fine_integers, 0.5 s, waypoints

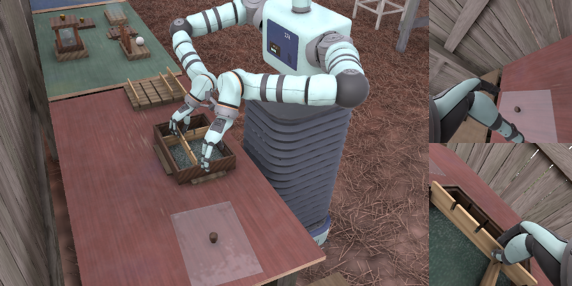R 492 -20 68, 8 7 -99, 100 -6 8, 1, tips 13 33 104, 18 47 105, 3 47 105. L 535 326 232, 0 0 -100, -81 -58 0, 81, tips 13 10 103, 18 -89 104, 3 -90 105. Base. Camera 912 1065 922, -36 -70 -61, -89 46 0
49204,-1968,6784,22753,21521,1672,120,1342,3336,10376,1782,4712,10515,347,4721,10459,53502,32576,23248,-27922,14375,15,8060,1270,1032,10331,1783,-8904,10426,342,-8953,10525,0,0,0

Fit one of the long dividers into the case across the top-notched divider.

49062,-1997,6279,22758,21818,1909,0,1418,4565,9887,1716,3865,10194,386,4327,10284,53503,32579,23242,-27915,14371,23,8060,1270,1032,10331,1783,-8904,10426,342,-8953,10525,-1,2,1
